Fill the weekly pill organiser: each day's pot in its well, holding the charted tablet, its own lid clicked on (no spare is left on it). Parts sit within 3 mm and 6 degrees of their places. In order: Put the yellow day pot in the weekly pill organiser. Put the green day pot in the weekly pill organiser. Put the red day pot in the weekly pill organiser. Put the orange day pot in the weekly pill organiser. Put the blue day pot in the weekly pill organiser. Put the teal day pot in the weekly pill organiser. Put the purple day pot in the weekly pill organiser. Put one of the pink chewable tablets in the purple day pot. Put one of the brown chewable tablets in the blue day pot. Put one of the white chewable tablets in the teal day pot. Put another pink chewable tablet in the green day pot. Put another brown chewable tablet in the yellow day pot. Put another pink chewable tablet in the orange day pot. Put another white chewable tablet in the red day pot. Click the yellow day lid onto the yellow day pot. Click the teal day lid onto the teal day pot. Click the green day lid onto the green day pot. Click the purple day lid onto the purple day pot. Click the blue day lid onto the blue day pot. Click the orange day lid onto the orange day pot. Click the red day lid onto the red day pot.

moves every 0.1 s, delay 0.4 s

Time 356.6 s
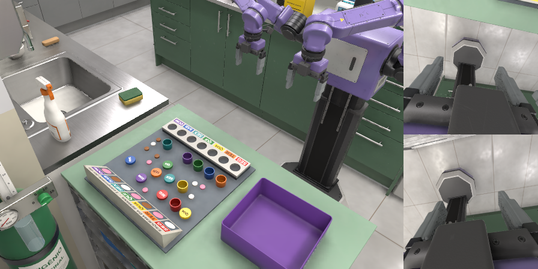C542 R551682555500600499427500569094e545633638 L587662483500600500428500569094e669598500

hold
B503500504
B509500514
B519500529
R499501496 B529501543
L499502494 B538502556
B544503566
B549503573
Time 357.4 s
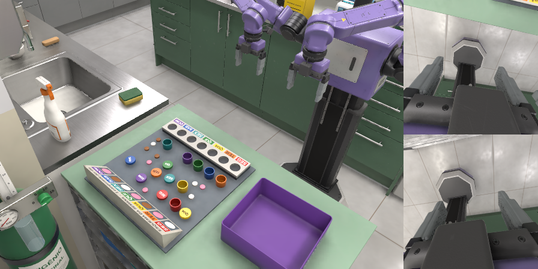C542 R551682551500600499426500567094e544633636 L588661481500600499426500567094e669598499

B552504577
R502499500 L502500500 B554504579
L502500500 B553504578
B550503573
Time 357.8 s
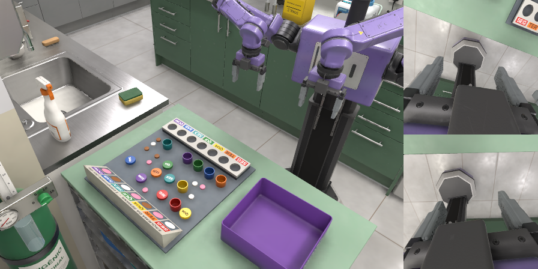C542 R547682520500600499416500554094e528633606 L595662457500600500416500554094e672598490

B545503567
B539502558
L501498503 B531502546
B522501532
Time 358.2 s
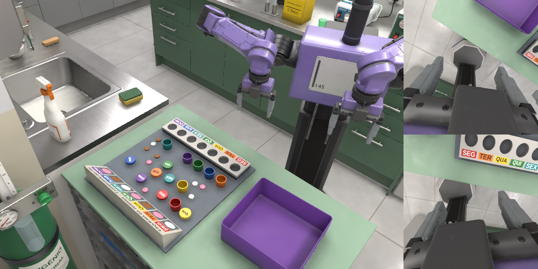C542 R550682479500600499406500534094e512633559 L611662428500600500406500535094e678598477

R499499503 L499499503 B512501518
L498499504
R498499504
R499499504
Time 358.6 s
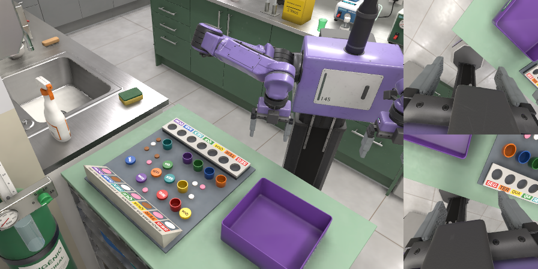C542 R558682450500600500402500519094e507633521 L626662409500600500402500519094e685598468

hold
hold
hold
hold
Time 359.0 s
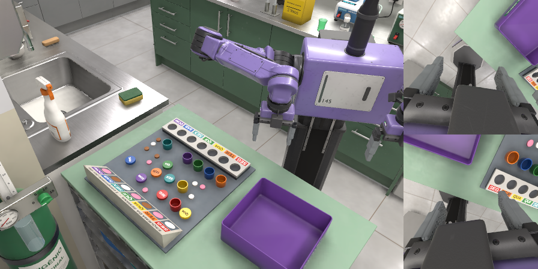C542 R558682448500600499402500517094e507633514 L627662408500600500402500518094e686598467

hold
hold
L500500500
L500500499
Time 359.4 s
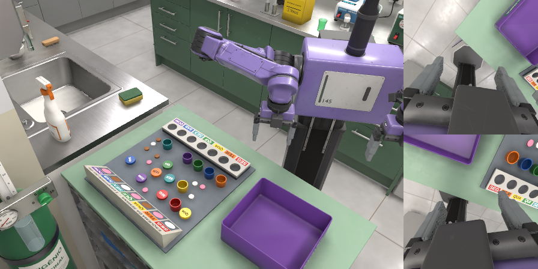C542 R558682448500600499401500517094e507633514 L627662408500600500402500518094e687598467

hold
hold
hold
R491501506500502500500
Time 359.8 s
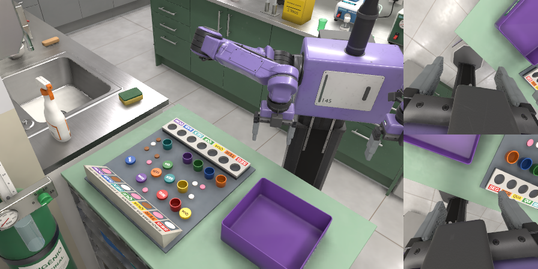C542 R558682448500600499401500517094e507633514 L627662408500600500402500518094e687598467

R480503513501504500500e490523516
R465505522501506500500e484543527
R453506529501508500500e482561535
R445508534500509500500
R441509536500510501500
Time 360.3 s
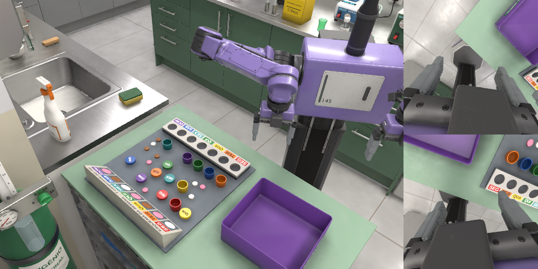C542 R558682448500600499402500517094e507634515 L627662408500600500402500518094e686598467

R440509537500511501500e500569542
R441509536500511501500e506558545
R440510536501511501500e511542546
R439511537501511501500e515528550
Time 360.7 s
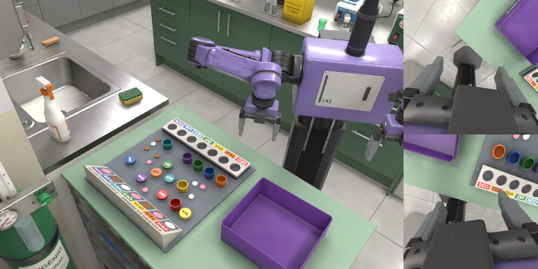C542 R546683456501600500403501524094e502649524 L627662408500600500402500518094e686598467

R439513538501512501500e517518550
R440515538501511501500e519512549
R443518537501511501500e519510542
R449521533501510501500e519510536
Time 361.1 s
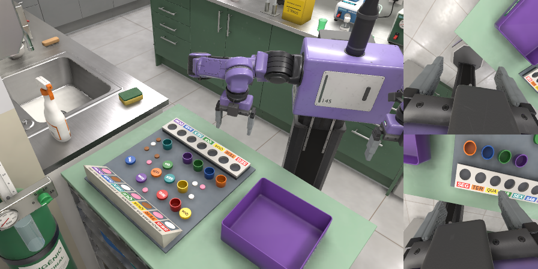C542 R528686466501600499406501535094e503669537 L627662408500600500402500518094e686598467

R461524525501509501500e516511527
R474525517501507501500e513511520
R485519509e508508512
R493511504500502501500
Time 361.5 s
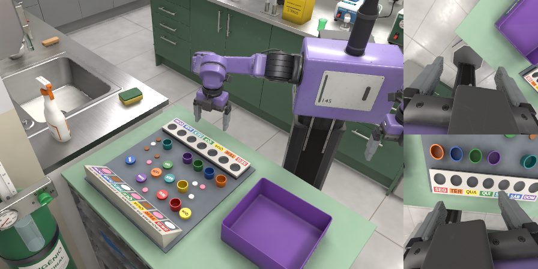C542 R510691478501600499411501546094e508674552 L627662408500600500402500518094e686598467

hold
hold
hold
hold
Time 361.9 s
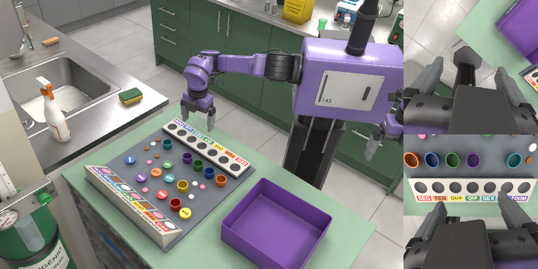C542 R500698484501600500415501553094e512678559 L627662408500600500402500518094e686598467

R497502490500497500460
R494504478500492500460e489492484
R490507462500487500468e482489469
R486509450500482500500e479488460
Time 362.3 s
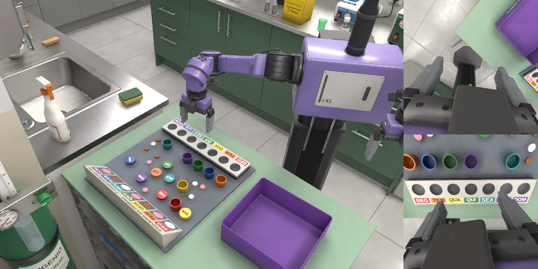C542 R500699484500600500415500553094e513678560 L627662408500600500402500518094e686598467

R484511441500480501500e478485453
R483512437500478501500
R482514435499477501500
R482517436499477501500
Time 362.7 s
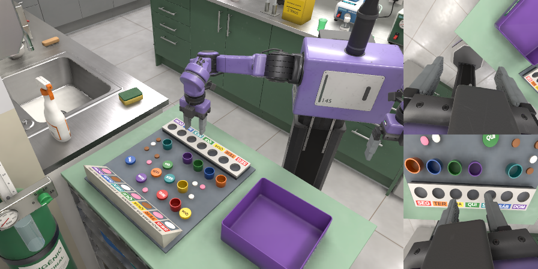C542 R498700478501600500411500546048e510677556 L627662408500600500402500518094e686598467

R483524439499477501500
R484532446499477501500
R488540460499479501500
R492545475498481500500
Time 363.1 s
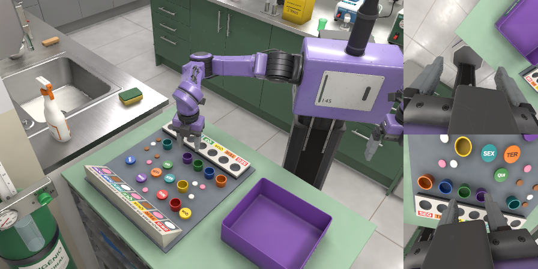C542 R493704459501600501403500525048e504671541 L627662408500600500402500518094e686598467

R496542487498485500500
R498535495498490500500
R500522498
R500512500
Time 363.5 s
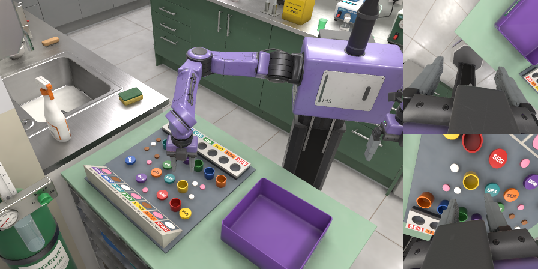C542 R488714443500600502400500502048e501659526 L627662408500600500402500518094e686598467

R501504500500499500500
hold
hold
hold
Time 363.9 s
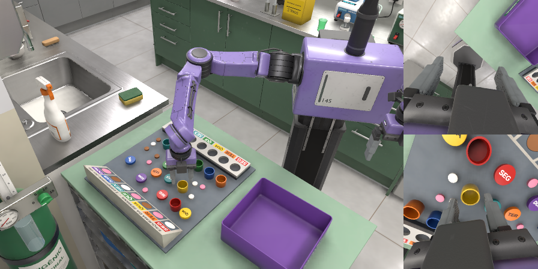C542 R487724441500600500400500491048e501658523 L627662408500600500402500518094e686598467

R500509501
R500517502
R500522502
R500521501
R500514500
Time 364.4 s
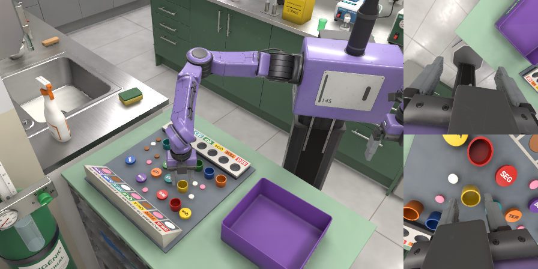C542 R488725441500600500400500490048e501658523 L627662408500600500402500518094e686598467

hold
hold
R501500500499500500485
hold
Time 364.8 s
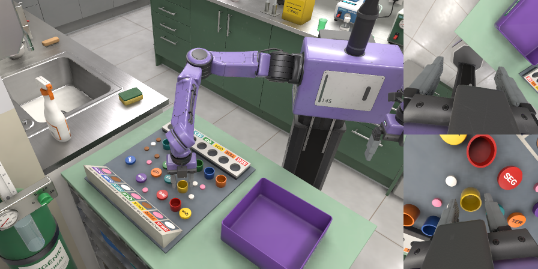C542 R488730441500600501400500490048e501658522 L627662408500600500402500518094e686598467

hold
R500500500500500500500
R500498500
R500489500
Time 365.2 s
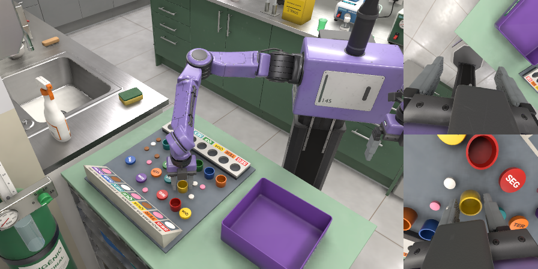C542 R488732441500600500400500490037e501658522 L627662408500600500402500518094e686598467

R501477501
R506464509
R513459519
R523466533
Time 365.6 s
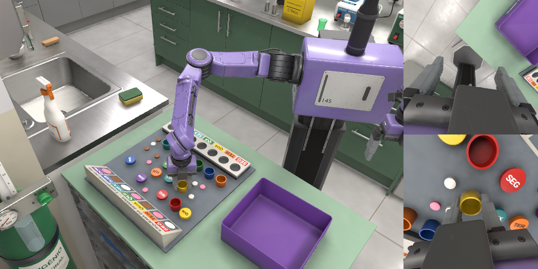C542 R488732441500600500400500490037e501658522 L627662408500600500402500518094e686598467

R531479546
R536490554
R538497558
R539499559
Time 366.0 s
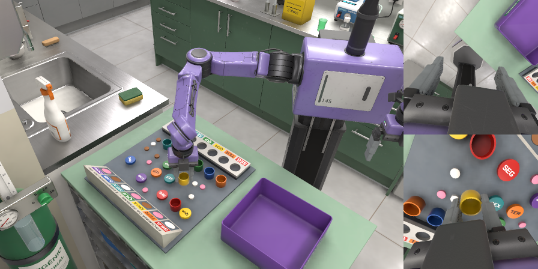C542 R490722444500600500400500490037e501660526 L627662408500600500402500518094e686598467

R539500558
R537500555
R533501548
R525504538
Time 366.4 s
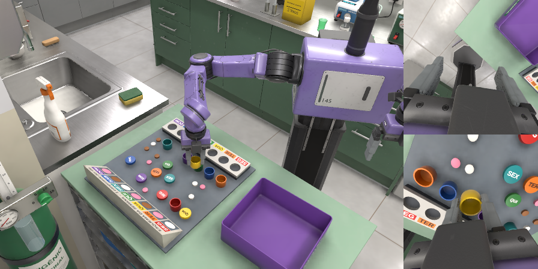C542 R500718460500600499400500490037e504672541 L627662408500600500402500518094e686598467

R518507526
R510507515
hold
hold
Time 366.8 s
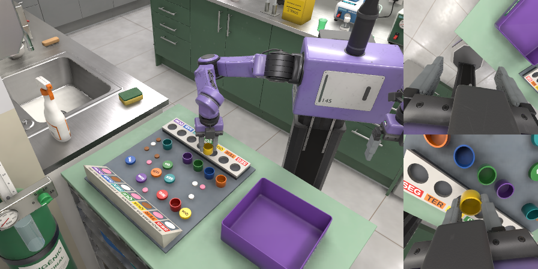C542 R511718476500600499400500490037e512682557 L627662408500600500402500518094e686598467

hold
R501500501
hold
R501501501
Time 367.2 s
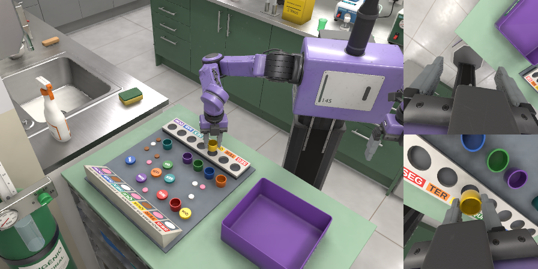C542 R514720481500600500400500490037e517684562 L627662408500600500402500518094e686598467

R500507501
R500513501
R500517501e506512502
R500517501
R500515500
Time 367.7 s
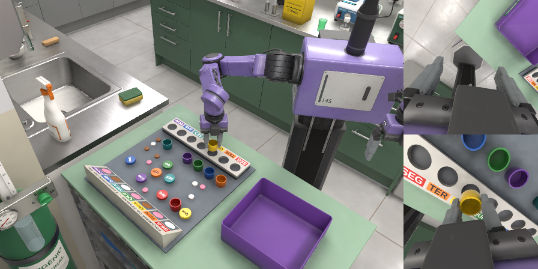C542 R515720481500600500400500490037e517684563 L627662408500600500402500518094e686598467

R500512500
R501510500
R501508500
hold
